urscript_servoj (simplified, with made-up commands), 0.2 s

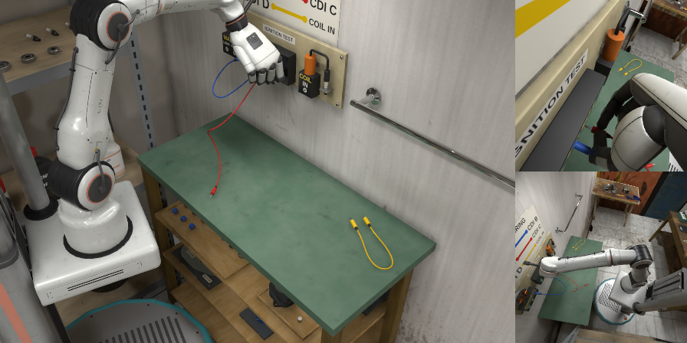R joints -31 19 86 -51 81 97, 650 255 285, 21 32 -93, 30 -92 -25, 0, tips 24 52 155, 27 77 158, 9 64 89, -14 61 80, -32 59 72. Torso joints 491. Base. Camera 67 -999 1049, 31 71 -63, 91 -41 -2
servoj([-0.5475, 0.3274, 1.5057, -0.8940, 1.4166, 1.6847])
rq_move(255)
set_thumb([0.024, 0.052, 0.155])
set_index([0.027, 0.077, 0.158])
set_middle([0.009, 0.064, 0.089])
set_ring([-0.014, 0.061, 0.080])
set_little([-0.032, 0.059, 0.072])
set_torso([0.491])
set_base([0.000, 0.000, 0.0000])

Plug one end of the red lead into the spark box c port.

servoj([-0.5444, 0.3396, 1.4909, -0.8941, 1.4117, 1.6854])
rq_move(254)
set_thumb([0.029, 0.080, 0.139])
set_index([0.031, 0.052, 0.141])
set_little([-0.031, 0.059, 0.072])
